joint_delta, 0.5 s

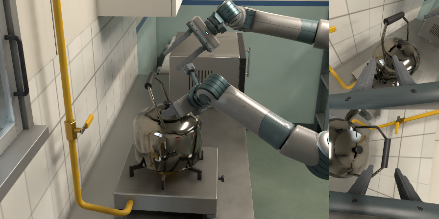R joints 98 13 -75 95 -127 77 -16, 751 96 1334, 74 33 -59, 62 0 78, 58. L joints 67 59 -45 90 -74 65 -14, 729 331 1246, 49 -68 -54, -68 -69 25, 46. Torso joints 815. Camera 596 1648 1845, 11 -90 -41, -99 -11 -1

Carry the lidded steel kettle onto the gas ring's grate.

done
